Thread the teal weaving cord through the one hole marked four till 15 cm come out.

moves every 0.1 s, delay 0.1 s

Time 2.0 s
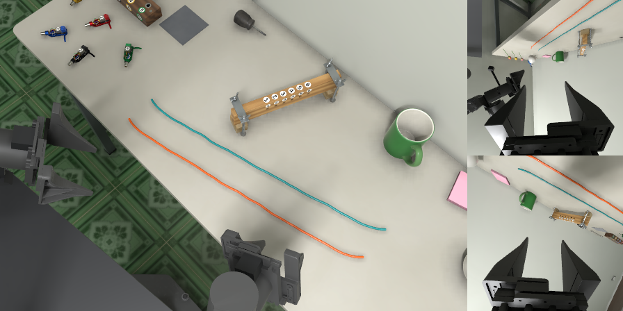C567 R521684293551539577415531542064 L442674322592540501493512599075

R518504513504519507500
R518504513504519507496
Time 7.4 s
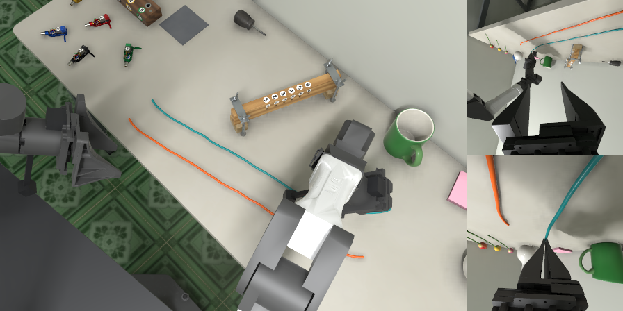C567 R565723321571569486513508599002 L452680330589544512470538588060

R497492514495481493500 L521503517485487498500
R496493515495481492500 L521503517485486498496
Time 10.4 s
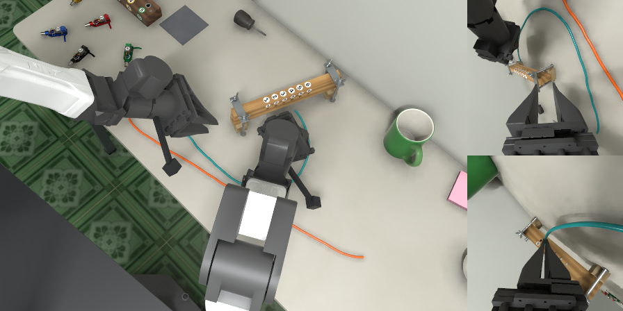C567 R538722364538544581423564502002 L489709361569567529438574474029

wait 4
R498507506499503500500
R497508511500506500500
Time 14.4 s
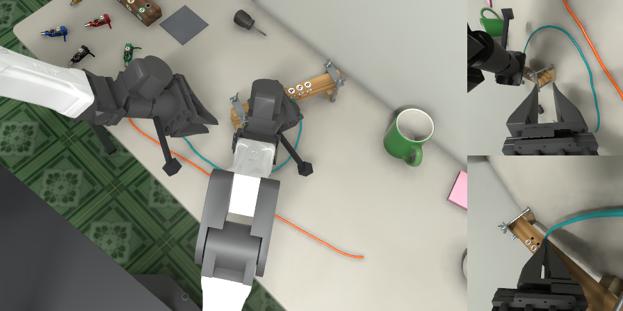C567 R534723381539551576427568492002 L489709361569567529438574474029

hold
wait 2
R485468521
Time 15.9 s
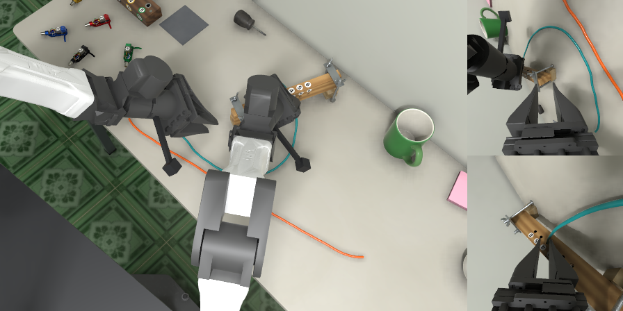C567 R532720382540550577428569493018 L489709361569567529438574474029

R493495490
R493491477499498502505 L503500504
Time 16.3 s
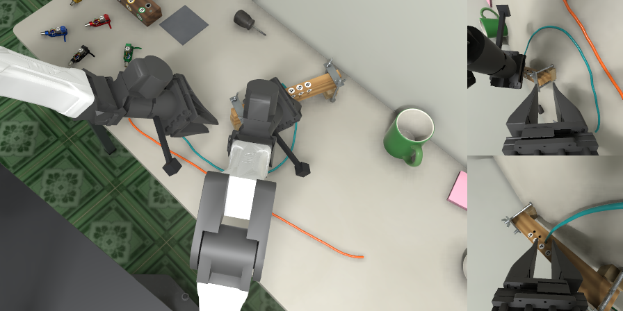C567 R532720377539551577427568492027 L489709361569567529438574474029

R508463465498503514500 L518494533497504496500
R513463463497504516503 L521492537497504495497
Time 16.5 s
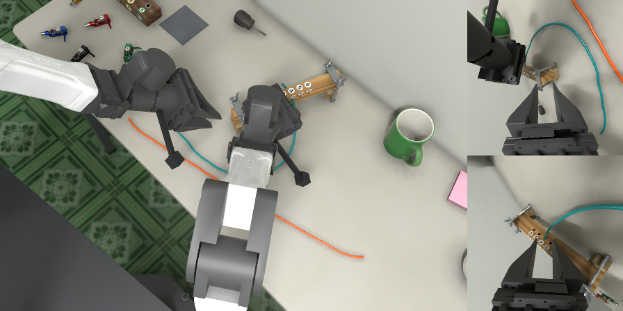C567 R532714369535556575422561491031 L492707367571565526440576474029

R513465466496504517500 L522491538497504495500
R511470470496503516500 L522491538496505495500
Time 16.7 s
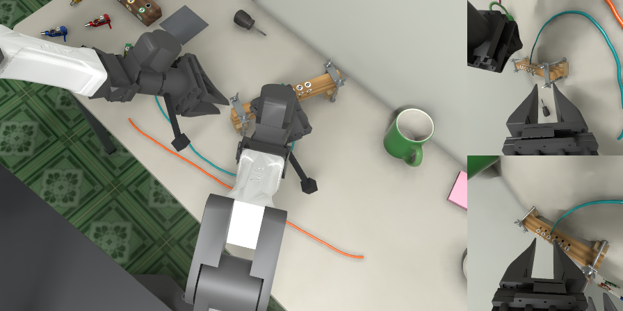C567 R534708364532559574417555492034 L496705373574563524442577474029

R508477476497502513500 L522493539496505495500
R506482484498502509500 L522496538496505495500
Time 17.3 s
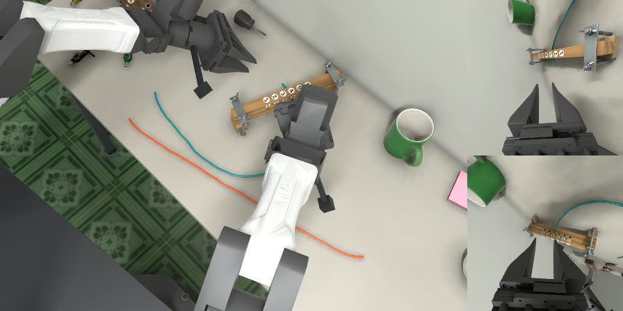C567 R538701353522570568408538492034 L510701394583555514449583475026

L523533511
L521535509
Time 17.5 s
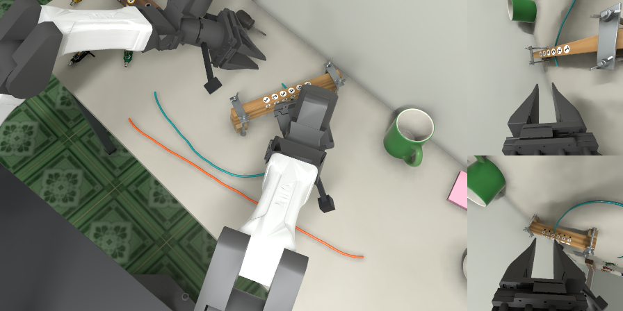C567 R538701353523570568408538492034 L516705397584553512450583475026

L521536505
L521536502
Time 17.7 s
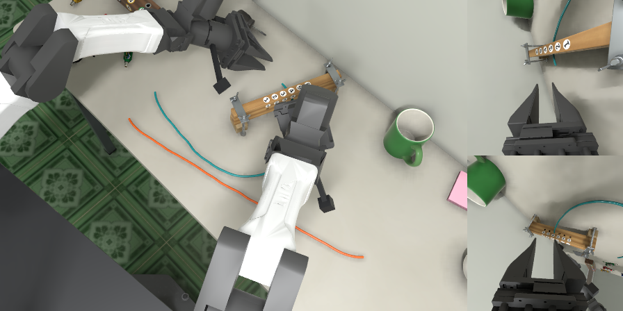C567 R538701353523569568408538492034 L521711400584553512451583475026

L517531499498501500500
L512525498
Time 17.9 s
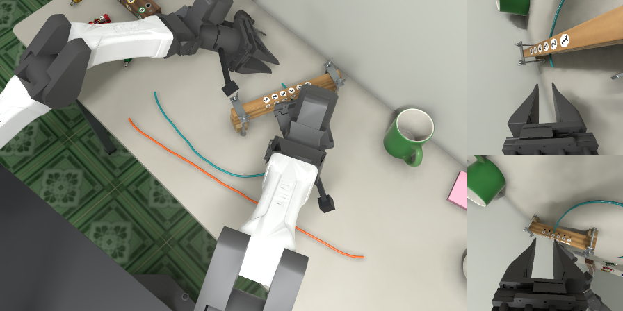C567 R538701353523569568408538492034 L524716401584553511451583475026

L506518498
hold
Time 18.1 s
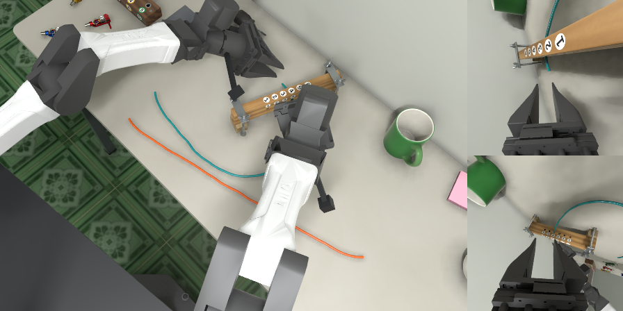C567 R538701353523569568408538492034 L527719401584553511451584475026

L500508498
hold
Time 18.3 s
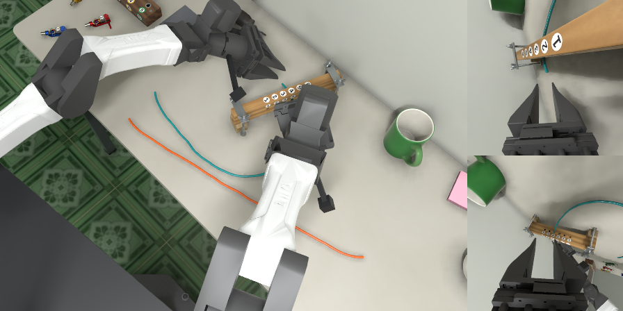C567 R538701353523569568408538492034 L527721401584553511451584475026

hold
hold
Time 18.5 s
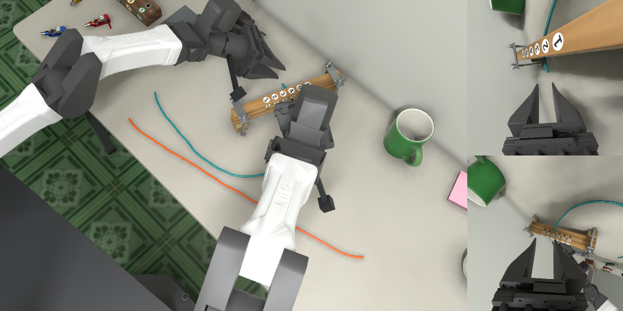C567 R538701353523569568408538492034 L527720401585552511451584475026

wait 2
L504510488498502501496
L508512479497504501500
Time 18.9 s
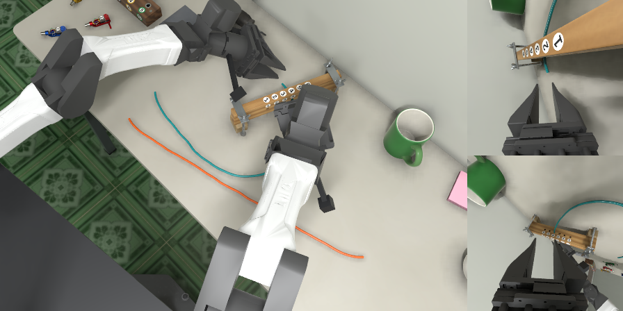C567 R538701353523569568408538492034 L528720401585552511451584475026

L508511477497505501500
L506509480497505501500
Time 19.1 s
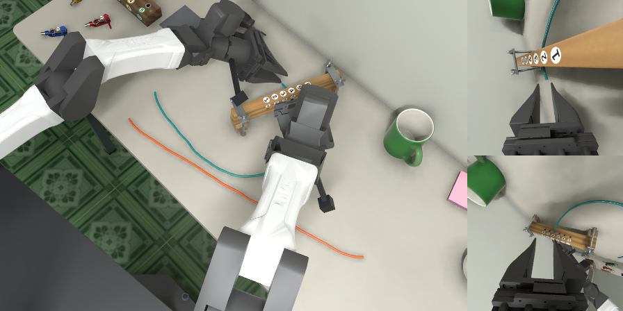C567 R538701353523569568408538492034 L529722397585553508451583476022

L504507485
L502507490498502501478
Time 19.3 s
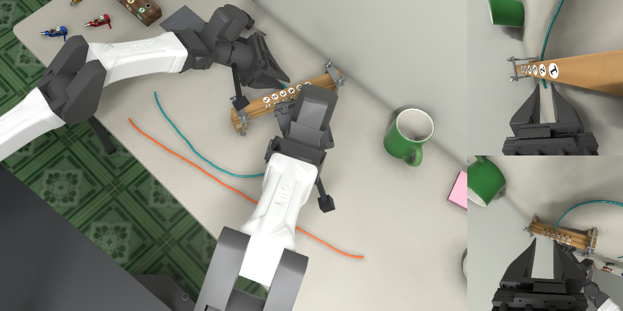C567 R538701353523569568408538492034 L530722394585553505450583476022

L501507493
L500507495499501501500
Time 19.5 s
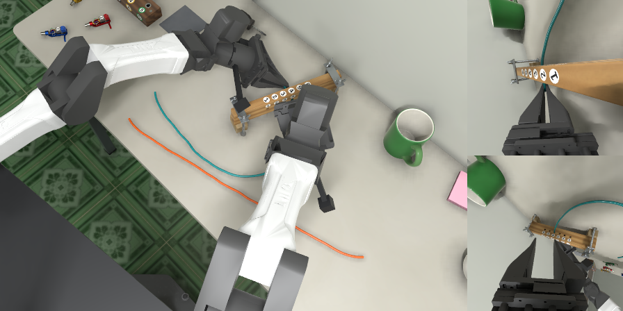C567 R538701353523569568408538492034 L531722393585553504450583476003

L500508495
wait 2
L493499510500497500500
L487492523501492499500
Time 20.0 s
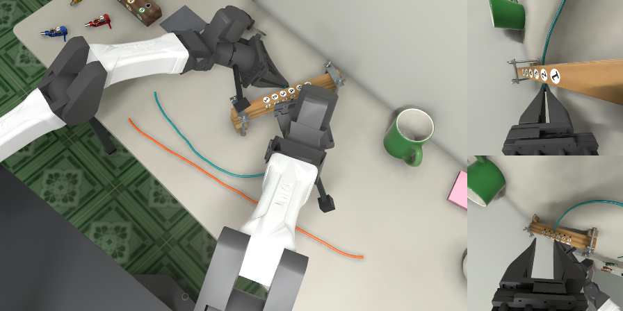C567 R538701353523569568408538492034 L531722393585553504450583476003

L482492527500490500500
L480491531500490499500
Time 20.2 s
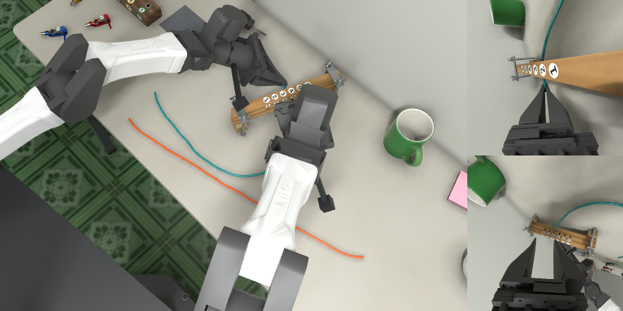C567 R538701353523569568408538492034 L529722396585552508451583475003

L478489535501491499500
L476488537502491498500
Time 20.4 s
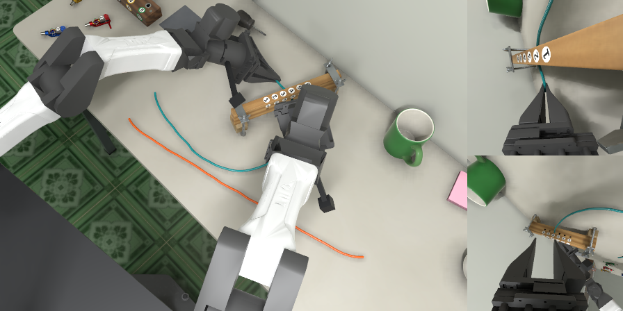C567 R538701353523569568408538492034 L525723400584553512452583471003

L475490536502492498500
L474494533502494499500
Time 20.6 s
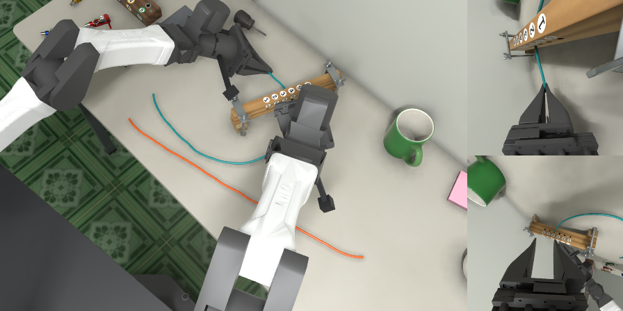C567 R538701353523569568408538492034 L520723407583553517453583469003

L475496531501494499500
L476497529501495499500
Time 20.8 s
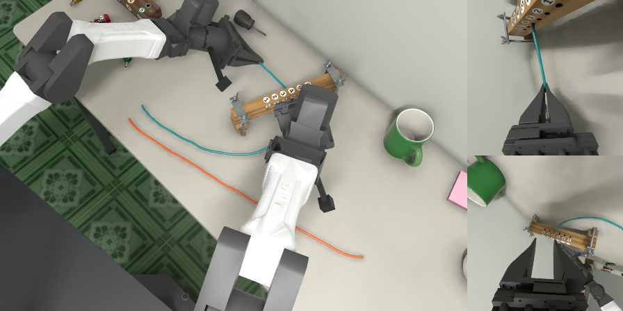C567 R538701353523569568408538492034 L515723413582553521455583467003

L481495525501496499500
L486492519502497498500
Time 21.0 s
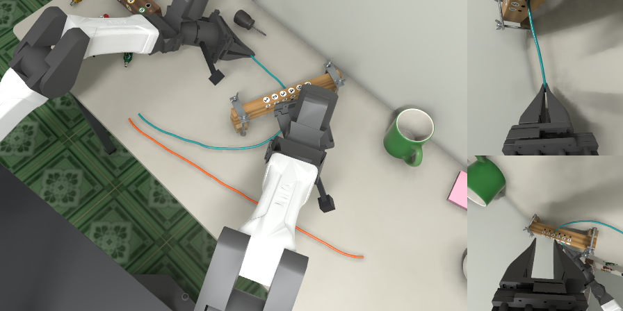C567 R538701353523569568408538492034 L509725419581553524456583465003

L493491512
L497491506501499499500
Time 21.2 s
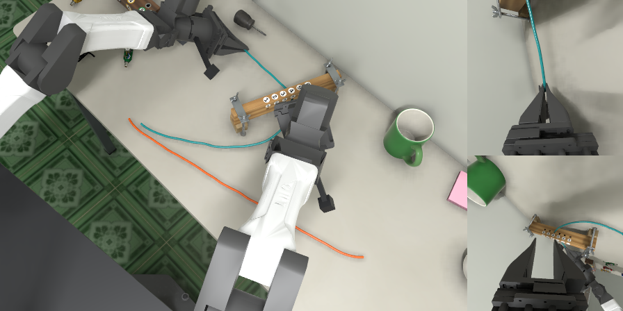C567 R538701353523569568408538492034 L507725422581553526457583465003

hold
hold
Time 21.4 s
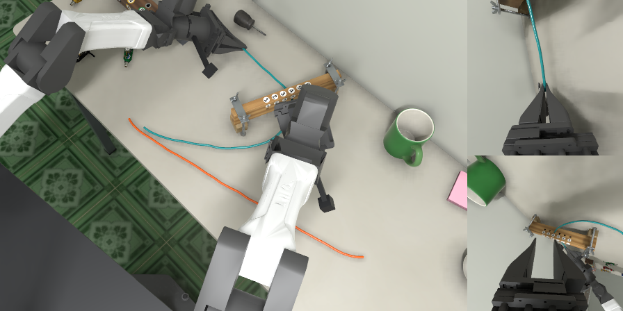C567 R538701353523569568408538492034 L507725422581553526457583464003

L500500500500500500500
hold
L499499502
hold
L500500500
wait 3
L500500500500500500519
hold
L500500500
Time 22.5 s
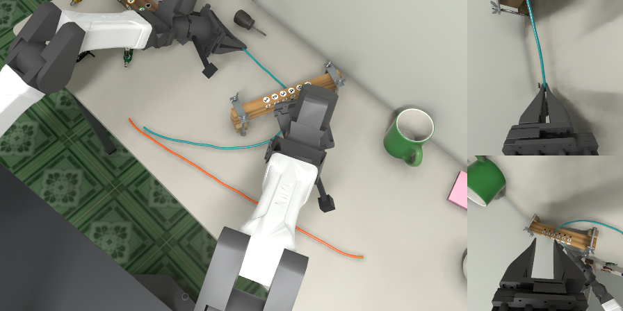C567 R538701353523569568408538492034 L507725422581553526457583464006

hold
L500500500500500500506
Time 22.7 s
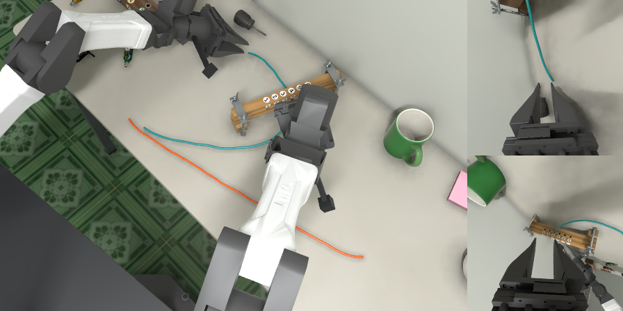C567 R538701353523569568408538492034 L507725422581553526457583464022

L495491499501500499500
L487477496502500499505
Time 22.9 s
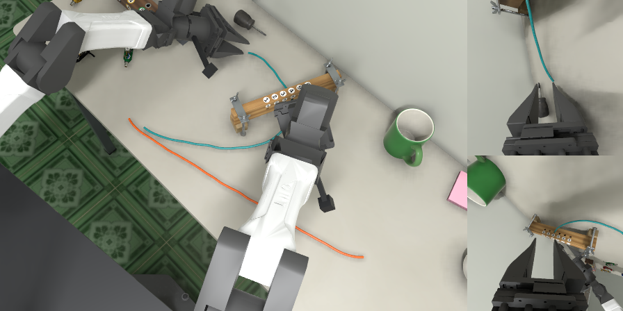C567 R538701353523569568408538492034 L507725423581553526457583464028

L479462491501501499500
L476448488502501498505
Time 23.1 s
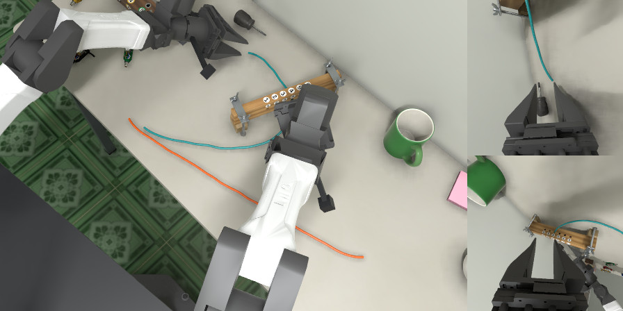C567 R538701353523569568408538492034 L503722421580553526457583464033

L476443487502500498500
L476447486501500499500
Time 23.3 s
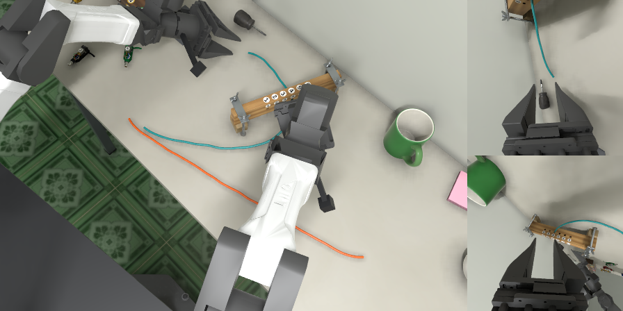C567 R538701353523569568408538492034 L499714418581553526457583464038

L479458487
L483471488
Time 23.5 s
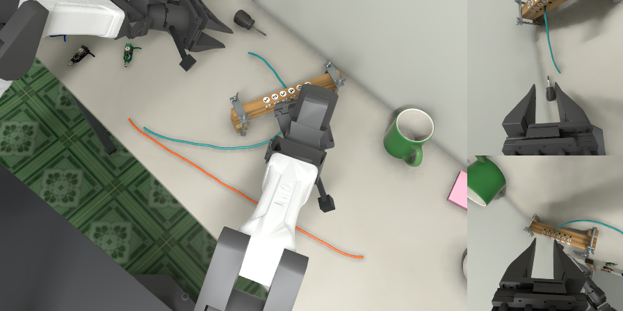C567 R538701353523569568408538492034 L494704415581553527457583465038

L488484492
L493492495499501500503
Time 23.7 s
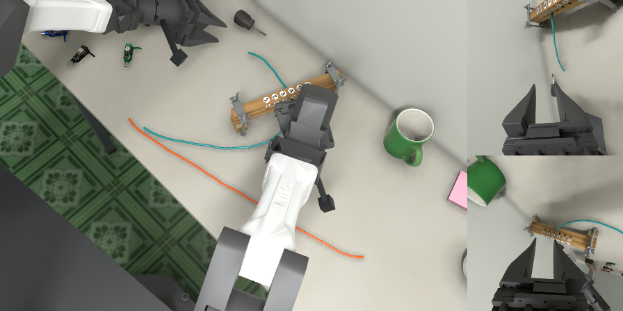C567 R538701353523569568408538492034 L492700414581552527458584465038

hold
hold
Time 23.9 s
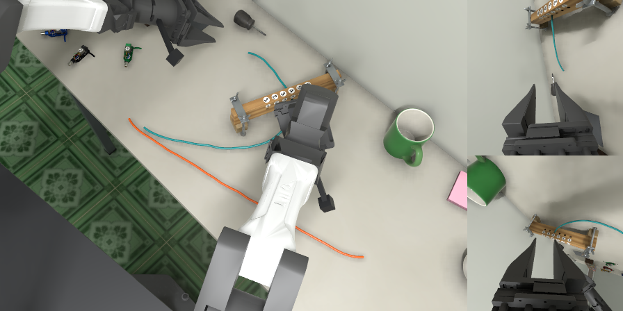C567 R538701353523569568408538492034 L491700413581553526457583464038

hold
hold
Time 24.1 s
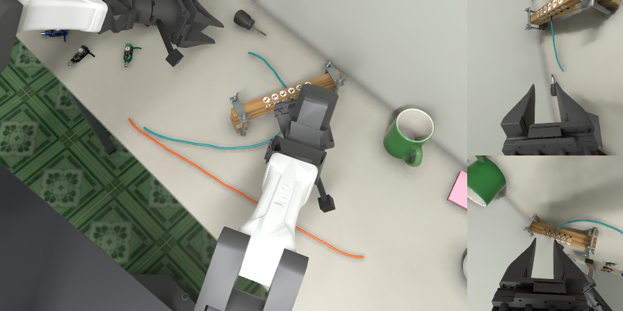C567 R538701353523569568408538492034 L491700413581553526457583464041

hold
hold
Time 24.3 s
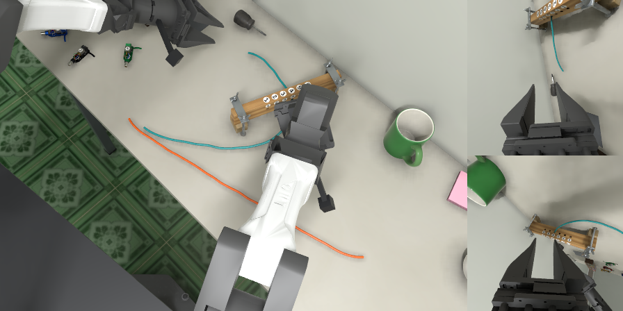C567 R538701353523569568408538492034 L491700413581553526457583464041

hold
hold
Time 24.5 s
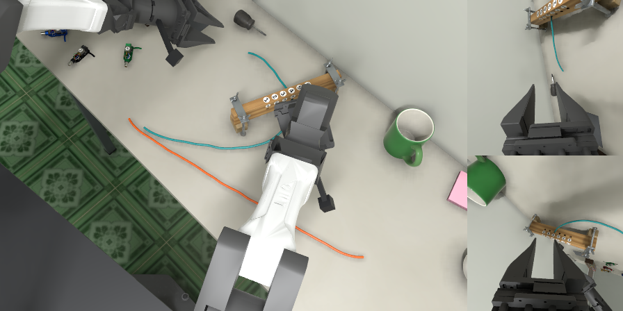C567 R538701353523569568408538492034 L491700413581553526457583464041

hold
hold
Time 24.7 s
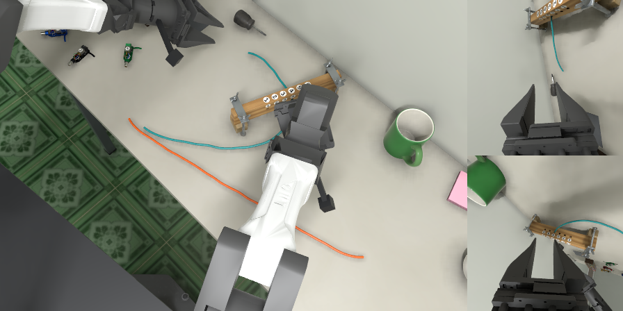C567 R538701353523569568408538492034 L491700413581553526457583464041

done
